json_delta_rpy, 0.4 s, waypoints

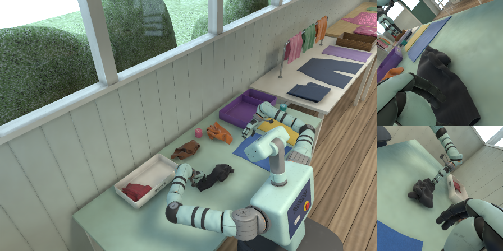R 464 -420 138, 5 17 -98, 30 94 18, 52, tips 12 7 104, 18 72 105, 3 72 105. L 522 6 27, 0 -5 -100, 13 99 -5, 37, tips 13 -15 104, 18 -64 105, 3 -65 105. Base. Camera -195 848 1267, 55 -59 -59, -76 -65 -5

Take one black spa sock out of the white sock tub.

{"right": {"position": {"x": -0.1, "y": 0.0, "z": 0.0}, "thumb": {"thumb_x": 0.1, "thumb_y": -0.3, "thumb_z": 0.0}, "index": {"index_x": 0.0, "index_y": 0.4, "index_z": 0.0}, "middle": {"middle_x": 0.0, "middle_y": 0.4, "middle_z": 0.0}}, "left": {"position": {"x": -0.4, "y": -2.1, "z": -12.4}, "rotation": {"roll": 0.0, "pitch": -0.1, "yaw": 0.1}, "grip": 0.47, "thumb": {"thumb_x": 0.1, "thumb_y": 0.8, "thumb_z": 0.0}, "index": {"index_x": 0.0, "index_y": -0.1, "index_z": 0.0}, "middle": {"middle_x": 0.0, "middle_y": -0.7, "middle_z": 0.0}}}
